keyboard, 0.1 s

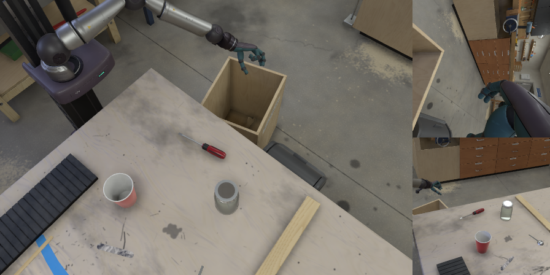R 135 1237 1026, 37 71 -60, 85 0 53, 67, tips 15 6 124, 24 88 125, 7 88 125, -10 40 66, -22 39 59. Camera 2033, -5 88 48, 100 6 0

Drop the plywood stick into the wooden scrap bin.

esc
